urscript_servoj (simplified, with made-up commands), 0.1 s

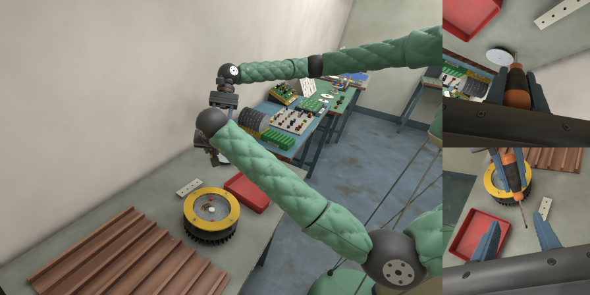R joints 54 51 -61 92 -75 62 121, 833 -241 266, 8 70 -71, 99 -10 0, 50. L joints 40 4 -34 79 56 -89 128, 851 -132 211, -3 -60 -80, 100 -4 -1, 27. Torso joints 885. Base. Camera 841 551 658, -2 -85 -53, -100 -3 9
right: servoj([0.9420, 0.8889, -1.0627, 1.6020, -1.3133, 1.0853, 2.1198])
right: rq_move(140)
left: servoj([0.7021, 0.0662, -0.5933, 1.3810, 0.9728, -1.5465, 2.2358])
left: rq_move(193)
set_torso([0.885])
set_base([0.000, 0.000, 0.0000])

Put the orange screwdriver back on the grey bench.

left: servoj([0.6939, 0.0656, -0.5951, 1.3603, 1.0512, -1.5155, 2.0103])
left: rq_move(255)
